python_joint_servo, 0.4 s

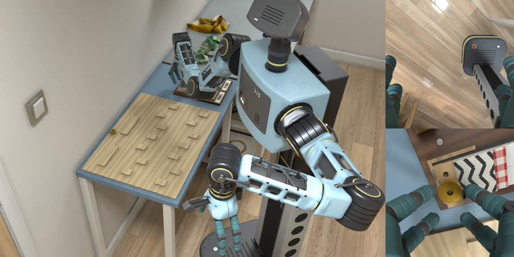R joints 18 19 92 85 -19 -103 142, 125 -656 62, 0 0 -100, -53 85 0, 31, tips 18 -24 131, 19 24 131, -19 20 131, -19 -20 130. L joints 151 79 -131 113 107 -105 122, 384 369 397, 0 0 -100, 0 -100 0, 112, tips 19 66 131, 19 -66 131, -19 -66 131, -19 66 131. Torso joints 789. Base. Camera 676 936 1288, -27 -69 -67, -94 35 2
right.servo_j([0.313, 0.339, 1.600, 1.481, -0.327, -1.797, 2.481])
right.gripper.move(0.031)
right.move_thumb(0.018, -0.024, 0.131)
right.move_index(0.019, 0.024, 0.131)
right.move_middle(-0.019, 0.020, 0.131)
right.move_ring(-0.019, -0.020, 0.130)
left.servo_j([2.643, 1.384, -2.278, 1.969, 1.870, -1.828, 2.129])
left.gripper.move(0.112)
left.move_thumb(0.019, 0.066, 0.131)
left.move_index(0.019, -0.066, 0.131)
left.move_middle(-0.019, -0.066, 0.131)
left.move_ring(-0.019, 0.066, 0.131)
torso.move(0.789)
base.move(0.000, 0.000, 0.000)

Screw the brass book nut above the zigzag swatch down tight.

right.servo_j([0.170, 0.323, 1.530, 1.522, -0.161, -1.847, 2.057])
right.gripper.move(0.030)
right.move_thumb(0.018, -0.023, 0.131)
right.move_index(0.019, 0.023, 0.131)
right.move_middle(-0.019, 0.023, 0.131)
right.move_ring(-0.019, -0.023, 0.131)
